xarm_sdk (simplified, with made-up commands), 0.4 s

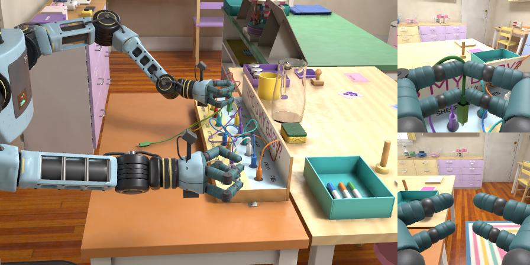R 643 -459 225, 100 0 0, 0 -100 1, 19, tips 19 -18 109, 19 18 109, -19 18 109, -19 -18 109. L 719 93 176, 92 -40 1, -40 -92 2, 0, tips 19 6 108, 19 -7 109, -19 -8 109, -19 8 109. Base. Camera 461 -1283 696, 10 90 -42, 100 -9 2
right.set_servo_cartesian([642.6, -458.7, 225.3, 74.7, -89.7, 105.1])
right.set_gripper_position(144)
right.move_thumb(18.6, -17.6, 109.5)
right.move_index(18.6, 17.6, 109.0)
right.move_middle(-18.6, 17.8, 109.1)
right.move_ring(-18.6, -17.9, 109.1)
left.set_servo_cartesian([718.7, 92.6, 176.1, 59.1, -88.4, 97.5])
left.set_gripper_position(0)
left.move_thumb(18.6, 5.9, 108.3)
left.move_index(18.6, -6.6, 108.7)
left.move_middle(-18.6, -8.3, 108.6)
left.move_ring(-18.6, 7.9, 108.6)
base.move(0.0, 0.0, 0.0)

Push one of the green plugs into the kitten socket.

right.set_servo_cartesian([642.5, -458.8, 225.4, 71.8, -89.7, 108.0])
right.set_gripper_position(142)
right.move_index(18.6, 17.4, 108.9)
right.move_middle(-18.6, 18.0, 109.1)
right.move_ring(-18.6, -18.6, 109.4)
left.set_servo_cartesian([721.1, 91.7, 152.2, 180.0, -89.6, -11.8])
left.move_thumb(18.6, 0.1, 103.9)
left.move_index(18.6, 2.9, 101.0)
left.move_middle(-18.6, 1.1, 101.5)
left.move_ring(-18.6, -1.7, 101.3)
